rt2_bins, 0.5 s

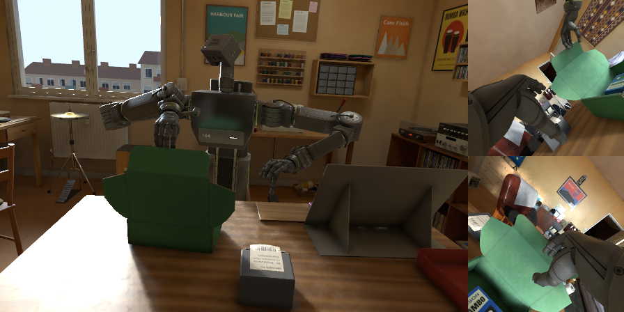R 606 -52 278, 31 7 -95, 92 21 32, 43, tips 13 13 104, 18 68 105, 3 69 105, -11 69 102, -23 71 92. L 500 221 173, 65 -36 -67, -58 33 -74, 81, tips 13 11 103, 17 -89 104, 3 -90 105, -11 -90 102, -24 -88 86. Base. Camera 1438 226 494, -96 -12 -25, -14 99 6

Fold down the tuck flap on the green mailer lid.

0 156 137 121 119 153 121 108 128 118 129 128 132 128 128 130 128 128 128 128 128 128 128 128 128 128 128 128 128 0 128 128 128 128 128 128 128 128 128 128 128 128 128 128 128 128 128 128
